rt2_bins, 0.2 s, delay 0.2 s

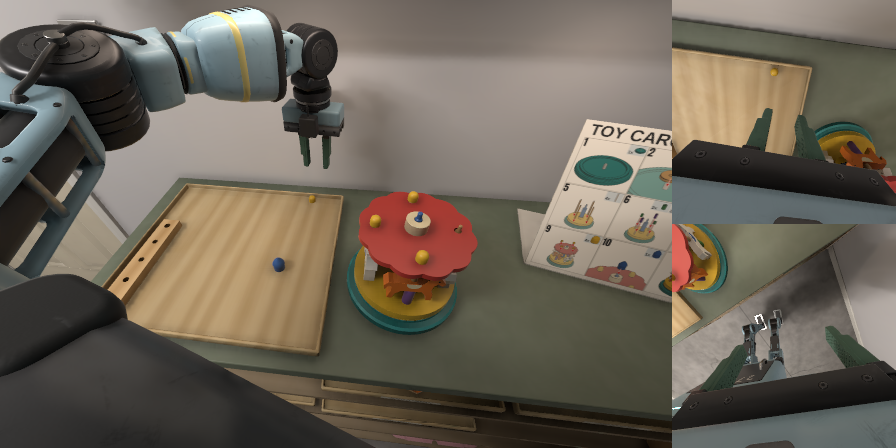R 300 -246 364, 0 0 -100, 0 -100 0, 110. L 631 270 162, -1 -1 -100, 18 -98 1, 33. Base. Head 23 46. Camera 175 31 492, 64 27 -72, 39 -92 0

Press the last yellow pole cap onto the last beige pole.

0 128 128 128 128 128 128 0 132 133 99 128 128 132 179 128 128 128 128 128
